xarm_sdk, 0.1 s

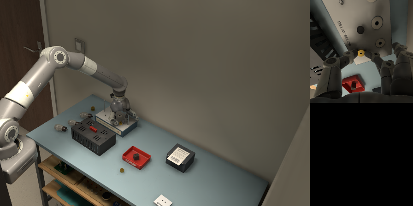R 687 -237 77, 5 -4 -100, 80 -59 7, 18, tips 0 -22 175, 30 95 176, 0 19 178, -30 97 175. Base. Camera -629 -861 1272, 77 25 -58, 37 -93 9
arm.set_servo_cartesian([687.0, -236.5, 77.0, 176.2, -0.1, 53.7])
arm.set_gripper_position(101)
arm.move_thumb(0.0, -22.3, 175.5)
arm.move_index(30.3, 94.6, 176.1)
arm.move_middle(0.0, 19.0, 177.9)
arm.move_ring(-30.3, 97.2, 175.3)
base.move(0.0, 0.0, 0.0)

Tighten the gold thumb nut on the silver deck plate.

arm.set_servo_cartesian([688.0, -236.0, 77.9, 176.2, -0.1, 56.7])
arm.set_gripper_position(100)
arm.move_thumb(0.0, -23.3, 175.5)
arm.move_index(30.3, 95.9, 176.0)
arm.move_middle(0.0, 20.0, 177.9)
arm.move_ring(-30.3, 99.1, 175.1)
